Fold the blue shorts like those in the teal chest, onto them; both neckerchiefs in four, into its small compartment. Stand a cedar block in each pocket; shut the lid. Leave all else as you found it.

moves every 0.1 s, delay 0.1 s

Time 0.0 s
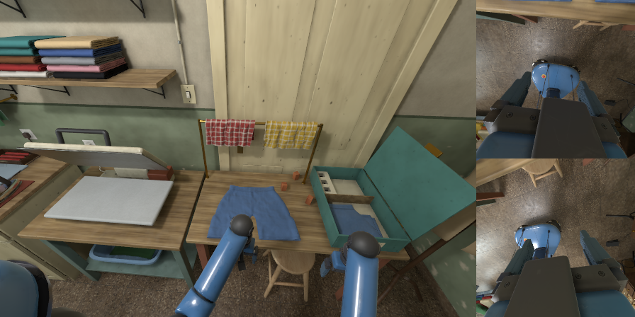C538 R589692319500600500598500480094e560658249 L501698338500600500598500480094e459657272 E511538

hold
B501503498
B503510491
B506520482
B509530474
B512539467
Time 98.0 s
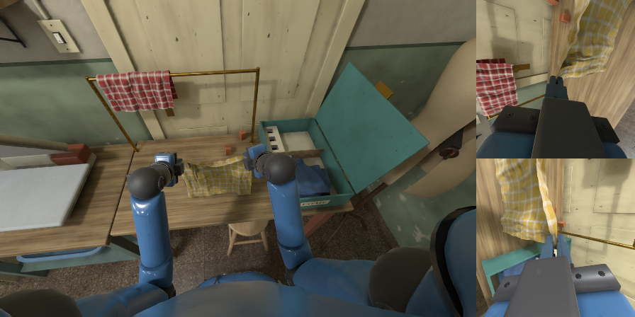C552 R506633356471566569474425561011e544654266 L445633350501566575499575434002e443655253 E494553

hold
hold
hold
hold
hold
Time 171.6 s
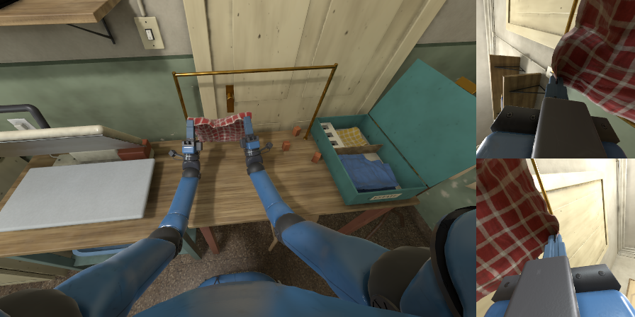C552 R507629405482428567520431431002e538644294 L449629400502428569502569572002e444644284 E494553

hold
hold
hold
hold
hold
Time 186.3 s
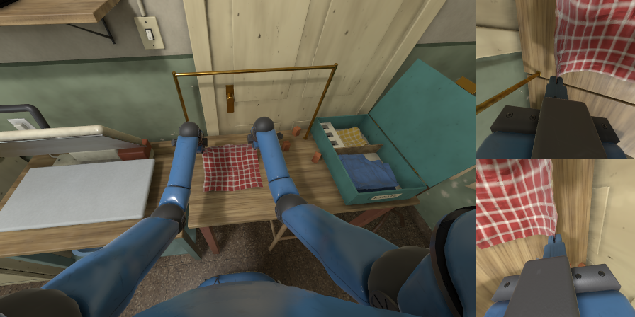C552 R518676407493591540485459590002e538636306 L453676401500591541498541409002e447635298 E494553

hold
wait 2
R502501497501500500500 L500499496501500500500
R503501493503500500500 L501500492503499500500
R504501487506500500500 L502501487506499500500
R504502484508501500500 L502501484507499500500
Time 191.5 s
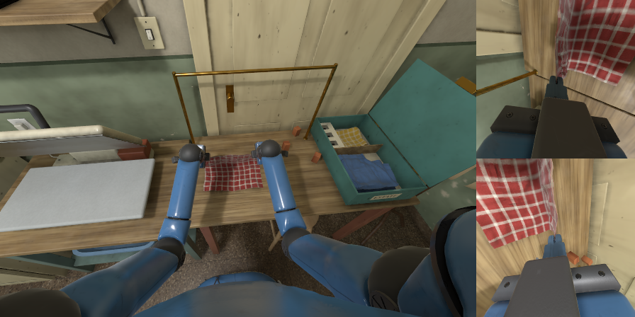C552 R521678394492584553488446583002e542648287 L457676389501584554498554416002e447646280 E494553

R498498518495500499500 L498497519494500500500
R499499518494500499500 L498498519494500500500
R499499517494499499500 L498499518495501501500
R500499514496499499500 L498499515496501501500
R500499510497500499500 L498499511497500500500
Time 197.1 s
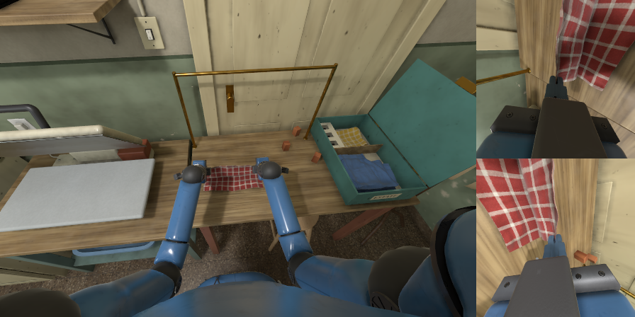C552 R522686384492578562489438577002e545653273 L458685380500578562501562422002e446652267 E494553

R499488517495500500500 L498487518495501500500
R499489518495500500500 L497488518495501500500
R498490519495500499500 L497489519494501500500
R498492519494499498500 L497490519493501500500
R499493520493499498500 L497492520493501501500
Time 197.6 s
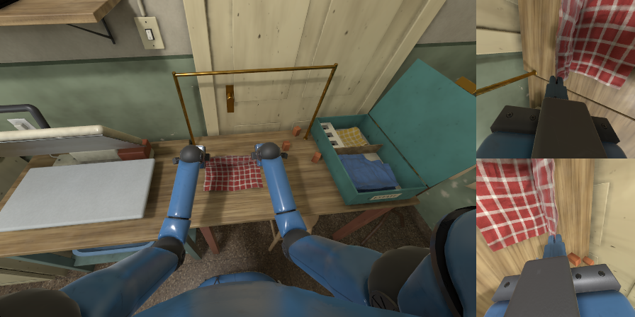C552 R521680395492584554488446583002e542647288 L456678390501584554500554416002e447645283 E494553

R499493520493500499500 L498493520494501501500
R499495517495500499500 L498494516495501500500
R500497512497500499500 L498496511496501500500
R500498506 L499498505
R501498501499500500500 L499499501
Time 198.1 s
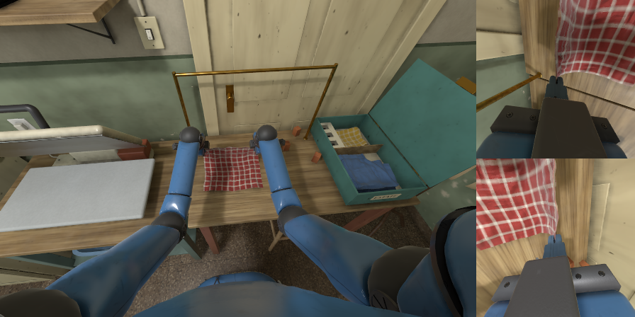C552 R520678403493589545486454588002e540640300 L456676399502589545498545411002e447638294 E494553

R501499499
hold
L500500499
hold
hold
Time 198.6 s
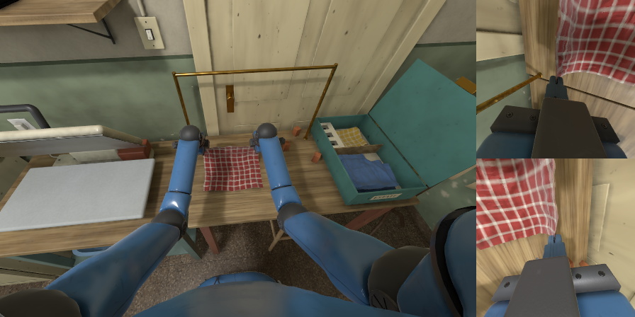C552 R520677404493589545486455588002e540640300 L456675399502589545498545411002e447638294 E494553

R501502497501500500500 L500502497501499500500
R501503494502500500500 L500505495502499500500
R502505490503500499500 L501509492503499500500
R502508488504500499500 L502510490503499500500
R502508488504501500500 L502511488504499501500
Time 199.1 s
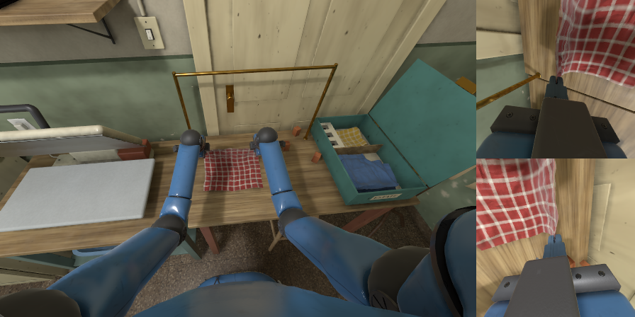C552 R521680400493587548486451586002e541643295 L456679396501587548499548413002e448641289 E494553

R502508488504501501500 L501510488504499501500
R501508487504500501500 L501510488504499500500
R501508487504500500500 L501509489504500500500
R501508488504500500500 L501510489504500500500
R501508488504500501500 L501509488504500500500
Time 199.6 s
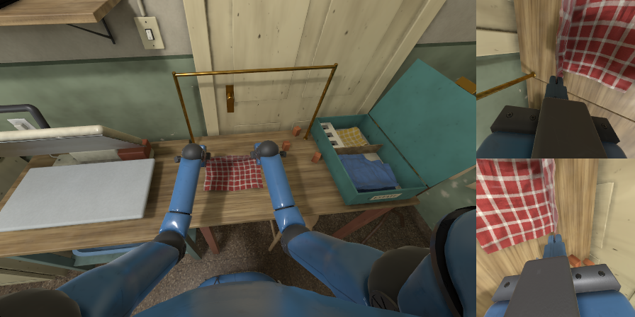C552 R521684393492583555487445582002e543649284 L457684390500583555500555417002e447647279 E494553

R502508488504500501500 L501509488505499500500
R502508488504500501500 L501509488505499500500
R501509488504501500500 L501509489504500500500
R501510489504501500500 L501510489504500500500
R501509489505500500500 L501510489504499500500
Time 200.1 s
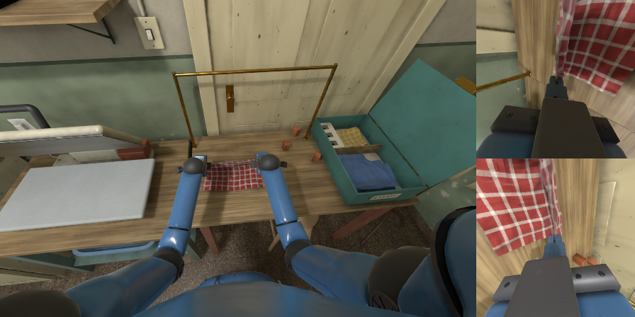C552 R522689387492579561488438578002e545652274 L457690384500579562500562421002e446651269 E494553

R501509489505500501500 L501510489504499500500
R502510489504500501500 L501510489504500500500
R502510489504500501500 L501510489504500500500
R501509489504501500500 L501509489504499500500
R501509489504501500500 L501509488504499500500
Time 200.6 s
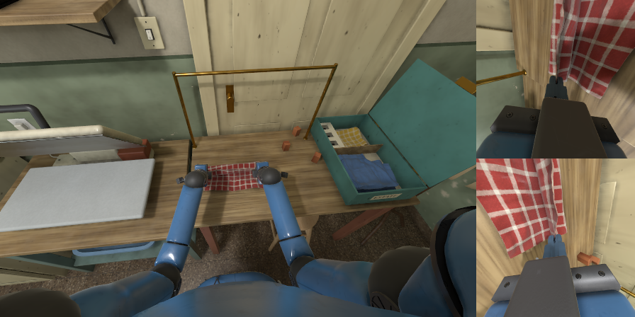C552 R523695381491573567489432573002e547654264 L458695378499574568501568426002e446653259 E494553

R502509488503500500500 L501509488503499500500
R502509488502500501500 L501509488502499500500
R501509488502501501500 L501508488502499500500
R501509488502501500500 L501508488502500500500
R501507490502500500500 L501506490502500500500
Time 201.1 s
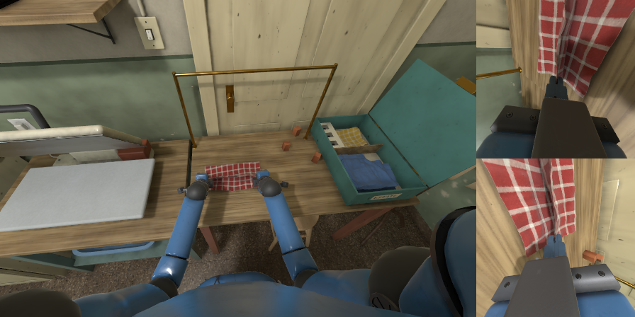C552 R523700374491570571491429570002e549655256 L458700371498571571502571429002e445655251 E494553

R501505493 L500504493502499500500
L500502496
R500501499
hold
hold
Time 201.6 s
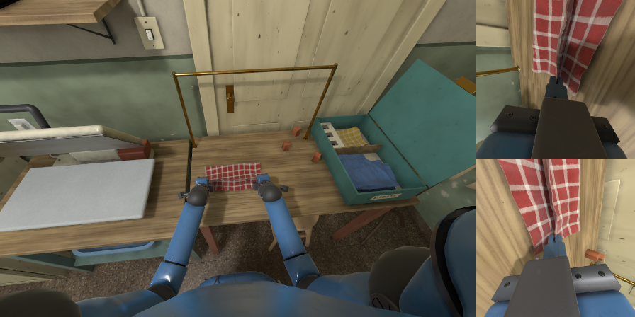C552 R523701373491570571491428569002e549655254 L459701369498569572503572431002e444655249 E494553

hold
hold
R501500498 L500500498
R501501495 L500501495
R501501492 L501501492
R501501491 L501501490500501501500
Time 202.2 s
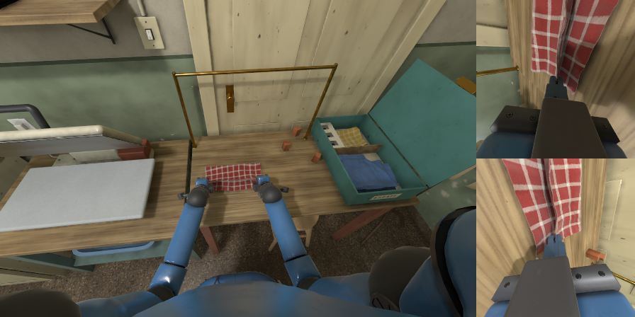C552 R524702371491570571491428569002e550655251 L459702367498569572503572431002e444655247 E494553

R501502490 L500502489
R501503490 L500502490
R501502492 L501502492
R501501494 L501502494
hold
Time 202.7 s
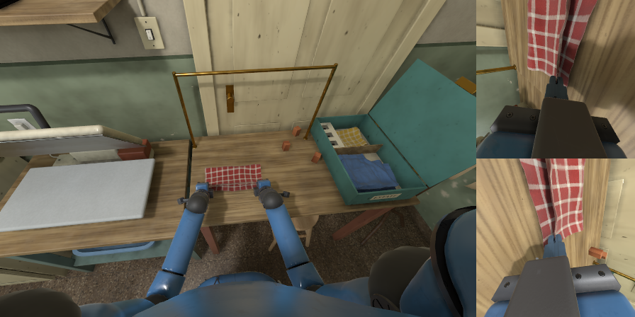C552 R524703366491570571491428569002e551655247 L459703362498570572501572430002e443655243 E494553

hold
hold
R500500500
hold
hold
L499500500
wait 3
R500500500500500500522 L500499500500500500520
hold
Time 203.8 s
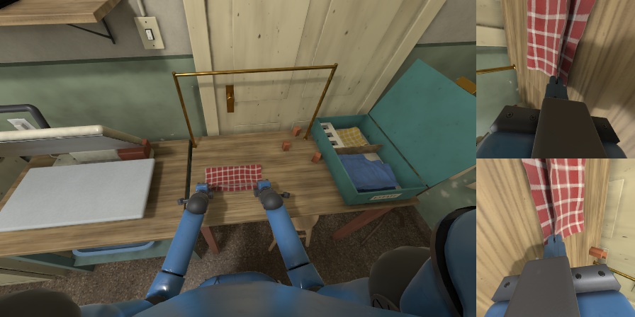C552 R524703366491570571491428569002e551655247 L459703362498570572502572430002e443655243 E494553

hold
hold
hold
hold
hold
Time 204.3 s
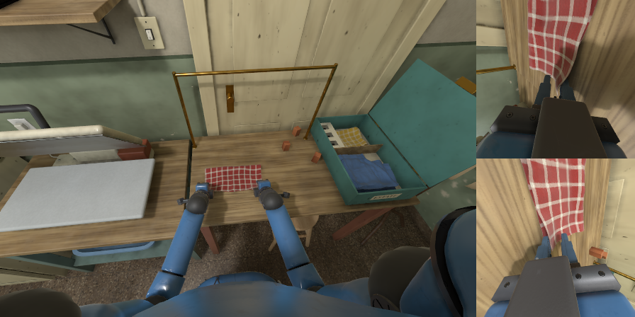C552 R524703366491570571491428569024e551655247 L459703363498570572502572430022e443655243 E494553

hold
R501499495 L501499495
R501498491 L501498490
R501495486 L501496486
R501493483 L502494483
R501492484499500500500 L502492483499501500500
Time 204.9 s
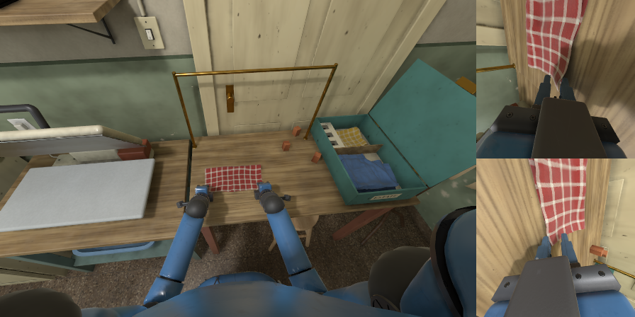C552 R525701360491570571491428569024e553655242 L460701357498570572502572430022e442655237 E494553

R501490486498500500500 L502490485498501500500
R501487488498500500500 L501488488497500500500
R501486489497500500500 L501486490497500500500
R501487492 L501486492498500500500
R501489494498500500500 L500489494498500500500
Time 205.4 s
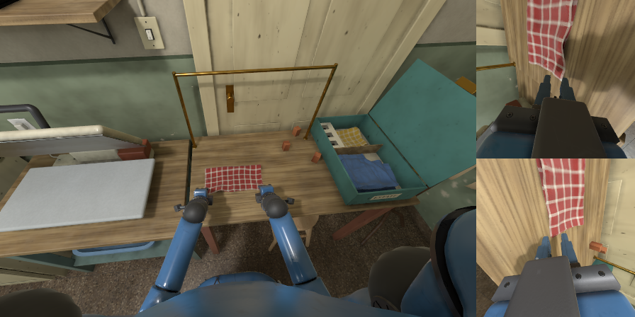C552 R525694354491572568491431572024e554654237 L460694350499573569501569427022e441655233 E494553

R500494497 L500494497
hold
hold
R500500500
R500499500500501500503
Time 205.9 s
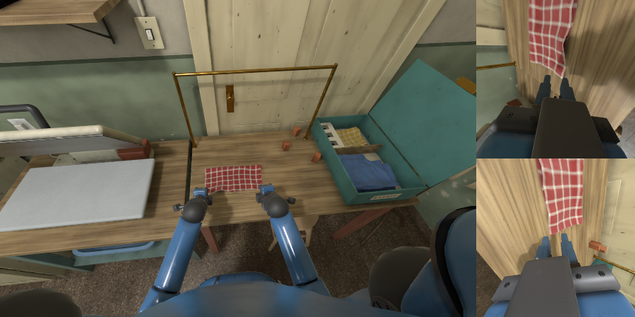C552 R525693353491573567491432573024e554654237 L460693349499573568501568427022e441655233 E494553

R499497501499503501500 L499498500500498498500
R497495503498507502506 L497497500499495496504
R494493505495511503500 L495495500498491495500
R492492506494514505509 L494493500498489494506
R492493507494515505500 L494493500498488494500
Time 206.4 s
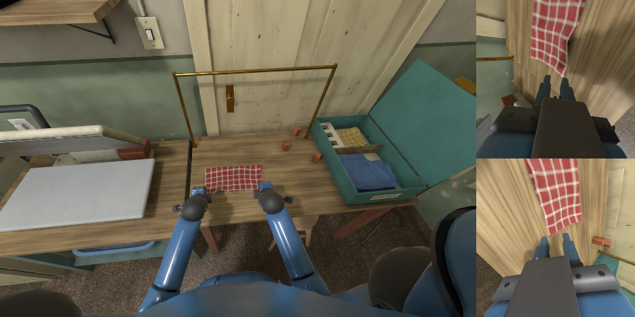C552 R523690355497577564506436577033e553655244 L459691349496575566515566426022e441655234 E494553

R492493507493515505504 L494493500497488493509
R491493507493515505500 L494493501497488493500
R491494507493515505504 L494492501497488493512
R491495507493515505500 L494492500498489493500
R491496507494515505503 L494493501498489494503
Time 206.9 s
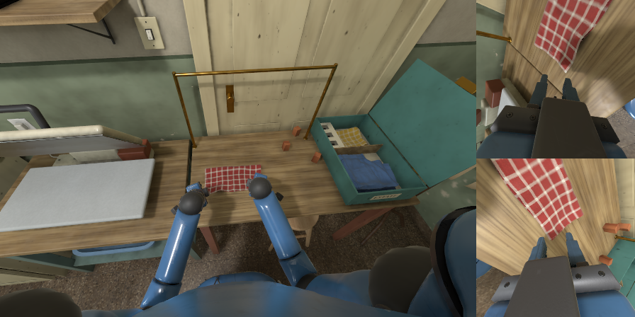C552 R518687359507585553535449578041e547655257 L455687350492579561540558429034e442655238 E494553

R490497507494515505500 L494493501497488494500
R490497507493515505504 L494493500497488493503
R491498507493515506500 L493493501498488493500
R491499507493515506503 L493492501498488493500
R490499507493515505500 L494493501497488493500
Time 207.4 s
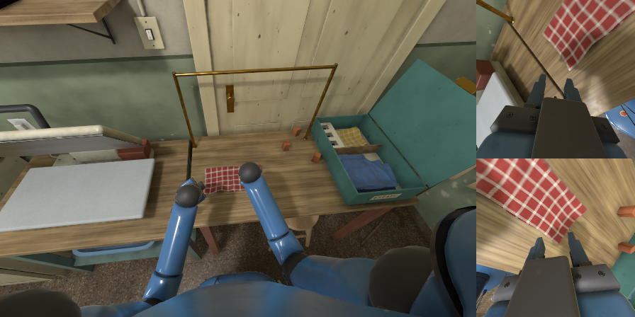C552 R513686363511591539561463570051e540653271 L452683350489583555562549438039e443655242 E494553

R490499507494515504500 L494493501497487493505
R490501507494514504500 L494493501497486492500
R489502508494513505505 L493492501497486492503
R489502508495512505500 L493492502496486492500
R489503507495512504500 L493493502496485492503
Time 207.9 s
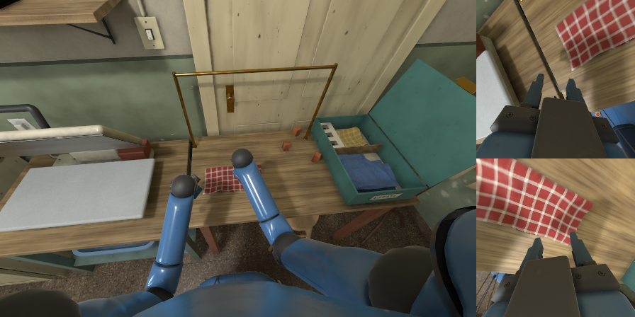C552 R507686367511596525581476554056e534648282 L448679351489588546583534455047e444655250 E494553

R489505507495513504500 L494493503497485492500
R488506508495513505504 L493493503497485491503
R488507508494513505500 L493492503497485491500
R488507508494513505503 L493492503497485492503
R488508508495513505500 L493493503497485492500
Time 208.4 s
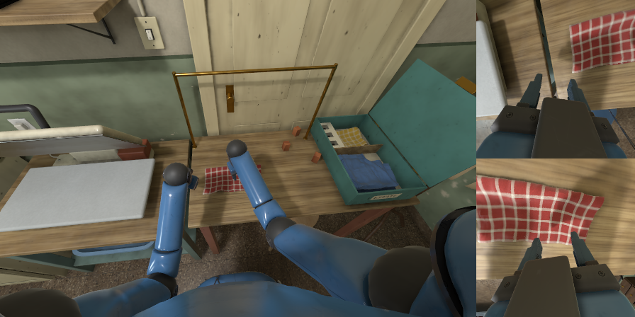C552 R500690372508599512593488534063e530643293 L444675353491592538596517480056e444654258 E494553

R488509508495512504500 L493492504497486491503
R487510508495512504500 L493492504497486491500
R487510508495512505503 L493493504497486492500
R490509507496510504500 L494494503497488494500
R493507505497507502500 L496495502498492495500
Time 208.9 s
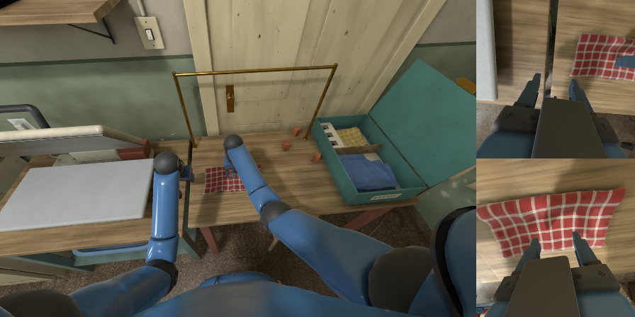C552 R494696376502600502599498513066e526636302 L441671355496595531600502505059e443652265 E494553

R496503502499504501500 L498497501499496497500
R499500500500501501500
hold
hold
hold
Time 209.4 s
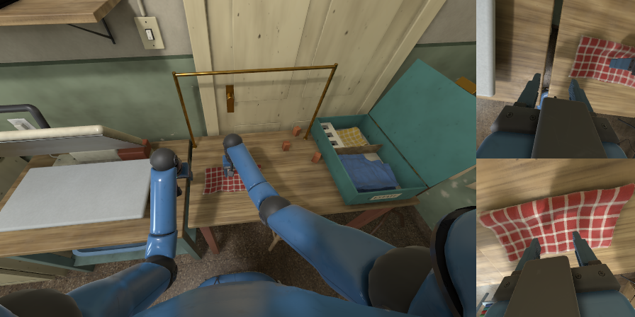C552 R493697377500600500600500509066e526634304 L440671355498595530600499509059e442652267 E494553

hold
R500503500
R499506500500501500500
R499509500
R499512500500502500500
R499514500
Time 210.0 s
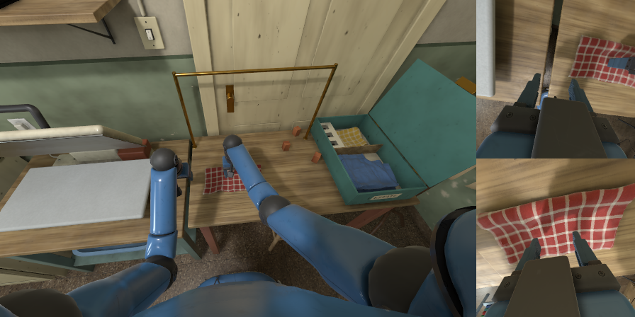C552 R493700377500600500600500508066e525634304 L440671355498595530600499509059e442652267 E494553

R499513500500501500500
R499510500500501500500
R499507500500501500500
hold
hold
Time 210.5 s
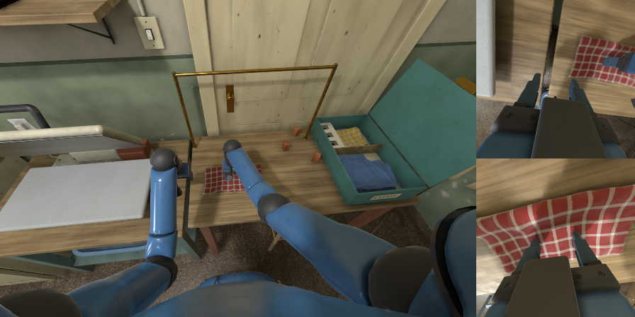C552 R492706377501600500600499506066e525633305 L440671355498595530600499509059e442652267 E494553

R500500500
hold
hold
R500501500
R500503500
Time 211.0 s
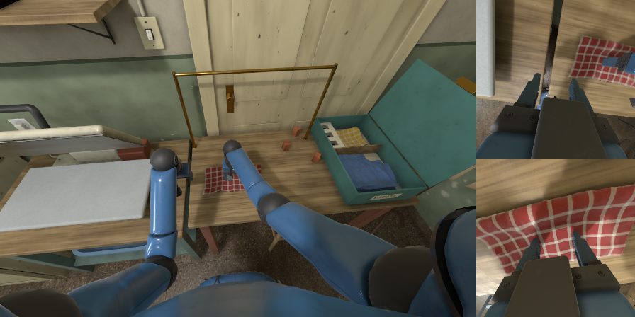C552 R492706377501600500600499506066e525633305 L440671355498595530600499509059e442652267 E494553

R500503500
R501503499
R501503499
R500503500
R500504500
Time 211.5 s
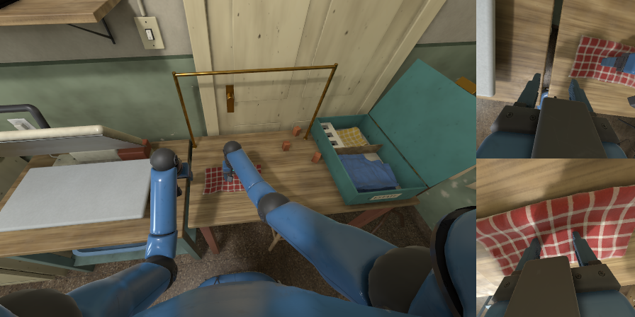C552 R492708377500600500600500506066e525632306 L440671355498595530600499509059e442652267 E494553

R500503500500501500490
R500503499500501500490
R500503499500500500490
hold
R501503499
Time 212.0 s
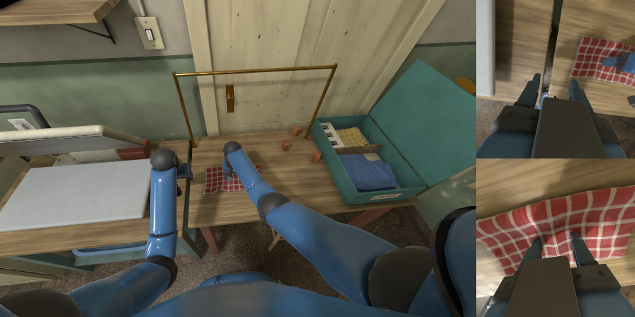C552 R492708377500600500600500505056e525633306 L440671355498595530600499509059e442652267 E494553

hold
R501503499499500500492
hold
hold
hold
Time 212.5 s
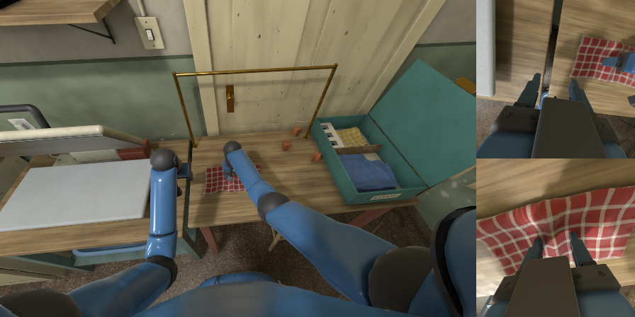C552 R492708377500600500600500505052e525632306 L440671355498595530600499509059e442652267 E494553

R500504499
hold
R501504499500500500493
R501503499
R501503499500500500492
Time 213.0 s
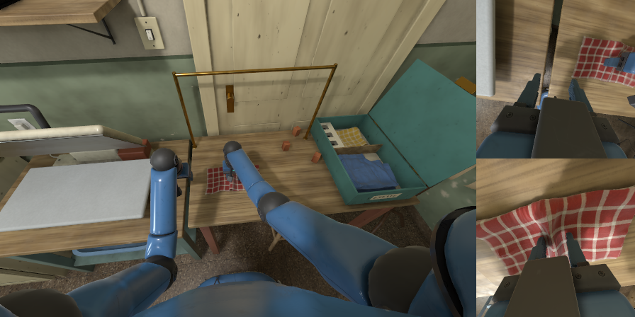C552 R492708377500600500600500505042e525632306 L440671355498595530600499509059e442652267 E494553

R500504499
hold
hold
R500503499499500500493
hold
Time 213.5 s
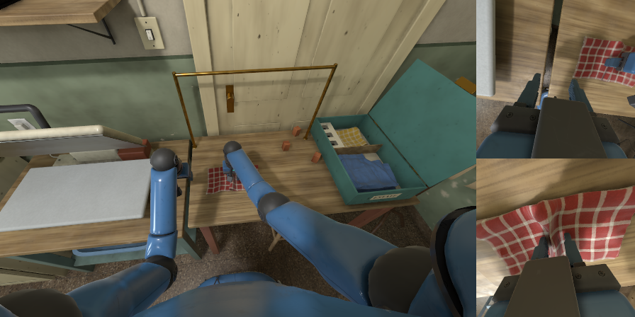C552 R492708377500600500600500505028e525632306 L440671355498595530600499509059e442652267 E494553

R501503499500500500493
R501504499
R501504499500500500490
R501503499499500500490
R501503499499500500495
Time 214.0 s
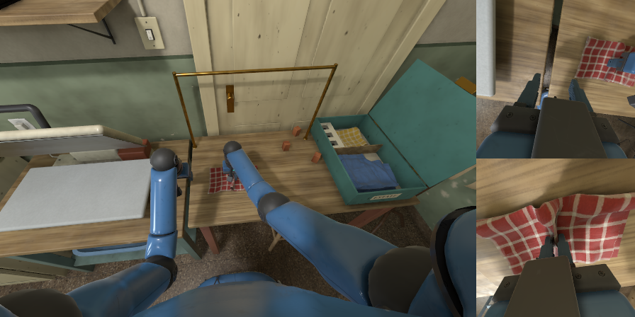C552 R492708377500600500600500505013e525632306 L440671355498595530600499509059e442652267 E494553

R501504499
hold
hold
hold
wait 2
R502503499
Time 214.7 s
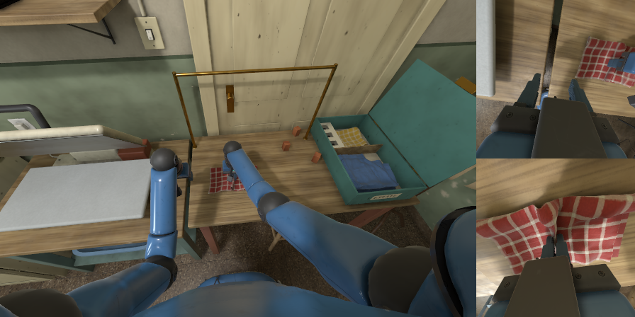C552 R492708377500600500600500505008e525632306 L440671355498595530600499509059e442652267 E494553

hold
hold
R501504499
hold
hold
R501503499
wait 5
R502504499
hold
R501503499
hold
hold
R501504499
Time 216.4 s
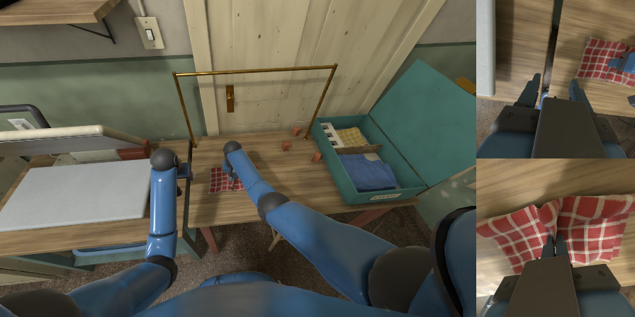C552 R492708377500600500600500505008e525632306 L440671355498595530600499509059e442652267 E494553

hold
R502503499
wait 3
R501504499
hold
R501503499
hold
hold
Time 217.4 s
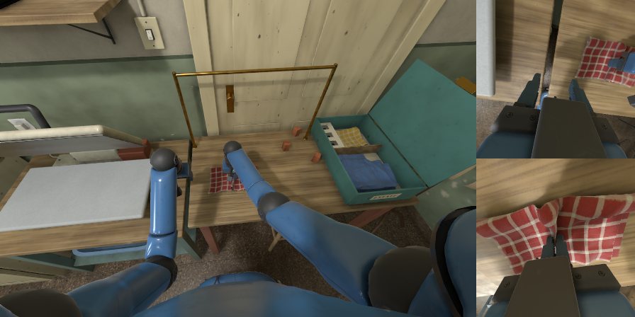C552 R492708377500600500600500505008e525632306 L440671355498595530600499509059e442652267 E494553

R501504499
hold
hold
R501503499
hold
hold
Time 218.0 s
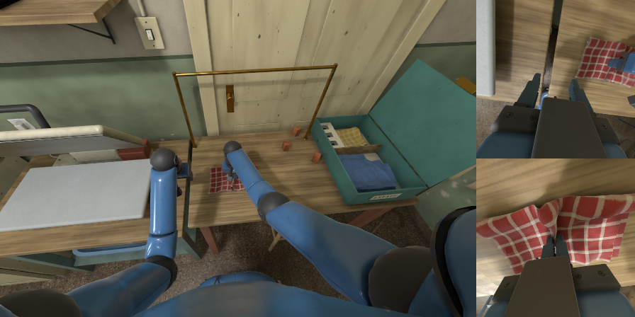C552 R492708377500600500600500505008e525632306 L440671355498595530600499509059e442652267 E494553

R501504499
hold
hold
R501503499
hold
hold
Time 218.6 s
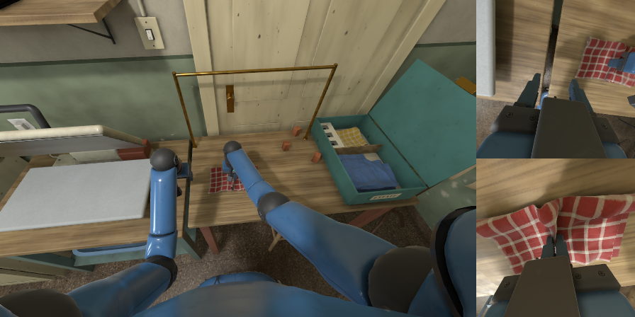C552 R492708377500600500600500505008e525632306 L440671355498595530600499509059e442652267 E494553

R501504499
hold
R501503499
hold
hold
R501504499
